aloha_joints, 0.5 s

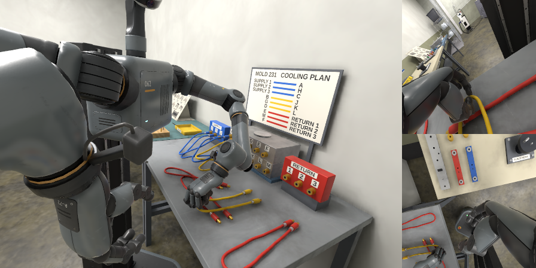R joints 87 147 -110 122 -59 76 -99, 293 -378 1057, 12 86 -50, -8 -49 -87, 48, tips 17 15 124, 26 79 125, 6 79 125, -13 40 66. L joints 68 40 -97 99 -64 45 99, 307 -55 840, -3 -4 -100, 65 76 -4, 0, tips 17 -35 108, 24 -52 109, 6 -45 64, -14 -42 56. Torso joints 684. Base. Camera 436 -601 1279, -23 93 -30, 96 26 8
[1.182, 0.699, -1.689, 1.728, -1.122, 0.781, 1.731, 0.00, 0.017, -0.035, 0.108, 0.024, -0.052, 0.109, 0.006, -0.045, 0.064, -0.014, -0.042, 0.056, 1.518, 2.559, -1.913, 2.127, -1.022, 1.331, -1.737, 0.50, 0.017, 0.015, 0.124, 0.026, 0.079, 0.125, 0.006, 0.079, 0.125, -0.013, 0.040, 0.066, 0.684, 0.000, 0.000, 0.000]

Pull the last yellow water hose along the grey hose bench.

[1.205, 0.617, -1.738, 1.704, -1.192, 0.725, 1.822, 0.01, 0.021, -0.056, 0.095, 0.023, -0.033, 0.095, 0.006, -0.045, 0.064, -0.013, -0.042, 0.057, 1.518, 2.559, -1.913, 2.127, -1.022, 1.331, -1.736, 0.50, 0.017, 0.014, 0.124, 0.026, 0.079, 0.125, 0.006, 0.079, 0.125, -0.013, 0.040, 0.066, 0.684, 0.000, 0.000, 0.000]
